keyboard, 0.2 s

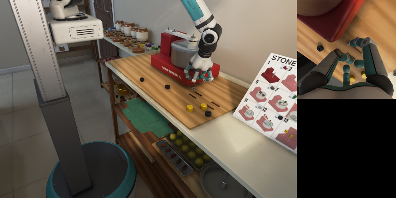R 242 415 877, -7 94 32, 19 33 -93, 32, tips 0 18 123, 27 -9 147, 16 22 108, -16 22 109, -27 -9 146. Base. Camera 1347, 0 53 85, 100 0 0

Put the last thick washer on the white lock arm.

> f12 i1 e1 x1
